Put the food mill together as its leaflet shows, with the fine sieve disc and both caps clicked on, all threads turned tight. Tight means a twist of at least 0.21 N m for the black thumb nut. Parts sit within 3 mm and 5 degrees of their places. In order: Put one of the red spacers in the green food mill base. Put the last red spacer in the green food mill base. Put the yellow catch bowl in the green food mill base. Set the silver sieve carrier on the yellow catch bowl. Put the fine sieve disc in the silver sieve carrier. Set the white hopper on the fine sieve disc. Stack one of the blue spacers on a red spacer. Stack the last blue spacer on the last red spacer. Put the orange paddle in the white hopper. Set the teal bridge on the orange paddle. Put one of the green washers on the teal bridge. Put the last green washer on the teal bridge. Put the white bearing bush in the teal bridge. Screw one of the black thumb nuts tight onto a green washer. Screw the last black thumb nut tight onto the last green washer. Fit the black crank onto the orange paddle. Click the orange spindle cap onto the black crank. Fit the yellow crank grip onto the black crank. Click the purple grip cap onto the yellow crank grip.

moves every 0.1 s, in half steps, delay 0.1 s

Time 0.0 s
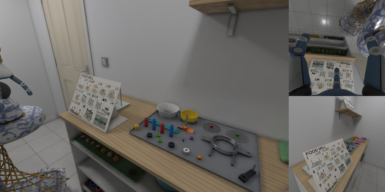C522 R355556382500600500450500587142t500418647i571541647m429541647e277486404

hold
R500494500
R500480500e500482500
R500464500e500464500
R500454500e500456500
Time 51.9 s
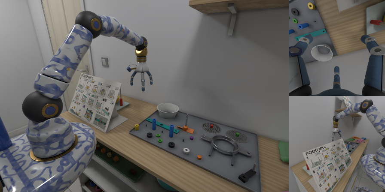C522 R500565460502600502493498600133t500425646i565537647m436537647e447485398

R578498439500524500500
R558498457500518500500
R535500475500512500500
R514500488
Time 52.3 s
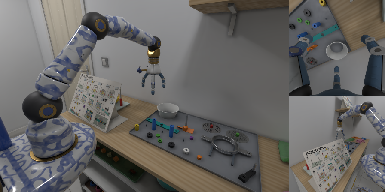C522 R515565448502600502510497599133t500425646i565537647m436537647e454487394

hold
hold
hold
B500497500
B500490500
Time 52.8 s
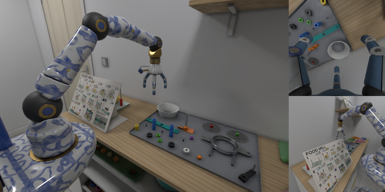C522 R516565447502600502511498599133t500425646i565537647m436537647e454487394

R503500499 B500479501
B500469501
B500461501
B500454501
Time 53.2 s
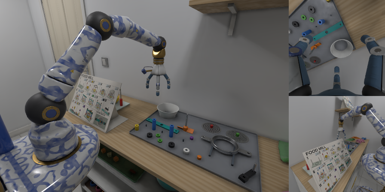C522 R523565443502600502511498599133t500425646i565537647m436537647e461487389

B500449502
B500447502
B501448501
B501451501
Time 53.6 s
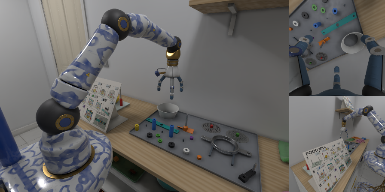C522 R538565432502600502511498599133t500425646i565537647m436537647e479487377

B500455501
B500463501
B500472501
B500482501
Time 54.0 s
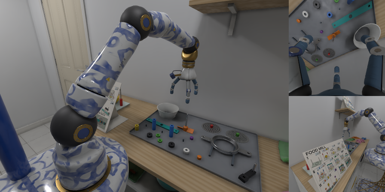C522 R556565419502600502510497599133t500425646i565537647m436537647e495487366

hold
hold
hold
hold
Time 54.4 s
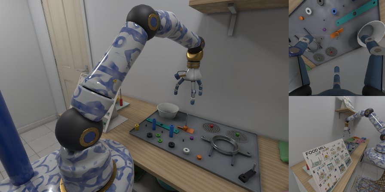C522 R559565417502600502510498599133t500425646i565537647m436537647e498487363

hold
R508508494500502500500
R520518485500506500500
R539534471500510500500
